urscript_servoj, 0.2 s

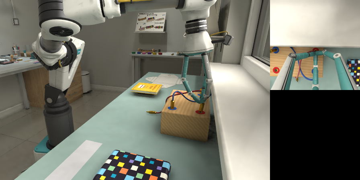R joints -30 129 52 66 -70 85 -40, 734 -418 130, 16 -4 -99, -67 -74 -8, 0, tips 0 -2 200, 4 4 199, -3 4 201. Torso joints 109. Base. Camera 581 -968 340, -10 94 -32, 99 10 0
servoj([-0.5158, 2.2463, 0.9006, 1.1533, -1.2217, 1.4914, -0.6914])
rq_move(255)
set_thumb([0.000, -0.002, 0.200])
set_index([0.004, 0.004, 0.199])
set_middle([-0.003, 0.004, 0.201])
set_torso([0.109])
set_base([0.000, 0.000, 0.0000])

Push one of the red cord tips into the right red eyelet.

servoj([-0.5288, 2.2434, 0.8947, 1.1529, -1.2218, 1.4819, -0.6948])
rq_move(198)
set_thumb([0.000, 0.020, 0.190])
set_index([-0.021, -0.012, 0.186])
set_middle([0.024, -0.014, 0.186])
set_torso([0.108])
set_base([0.000, 0.000, 0.0002])
